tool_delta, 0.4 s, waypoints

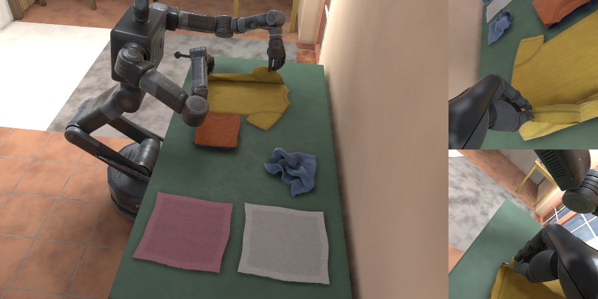R -84 1024 1645, 3 98 19, 15 -19 97, 0, tips 15 37 125, 21 50 126, 4 49 126, -12 47 122, -28 49 109. L 239 966 1602, -1 99 10, -6 -10 99, 0, tips 16 -40 125, 22 -53 127, 3 -48 124, -12 -47 122, -28 -49 109. Base. Camera 1878, 1 68 73, 100 -2 0

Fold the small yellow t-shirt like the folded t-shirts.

R499484499490500500500t507548470i496472485m502485490r500500500l500500500 L506467511491500504500t506455471i496530484m502510494r500500500l500500500 B500500500
